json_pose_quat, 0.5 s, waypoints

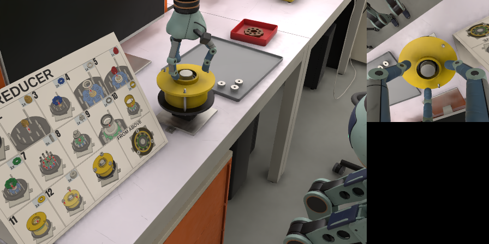R 456 178 159, 0 0 -100, 87 50 0, 78, tips 0 -47 147, 41 23 146, -41 23 146. Base. Camera -3 918 657, 42 -67 -61, -85 -53 0
{"arm": {"position": [0.456, 0.178, 0.159], "rotation": [0.002, 0.500, 0.866, 0.000], "gripper": 0.078, "thumb": [0.000, -0.047, 0.147], "index": [0.041, 0.023, 0.146], "middle": [-0.041, 0.023, 0.146]}, "base": [0.000, 0.000, 0.000]}

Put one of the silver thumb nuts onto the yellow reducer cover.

{"arm": {"position": [0.455, 0.176, 0.166], "rotation": [0.002, 0.492, 0.871, -0.001], "gripper": 0.065, "thumb": [0.000, -0.035, 0.147], "index": [0.031, 0.017, 0.146], "middle": [-0.031, 0.017, 0.146]}}
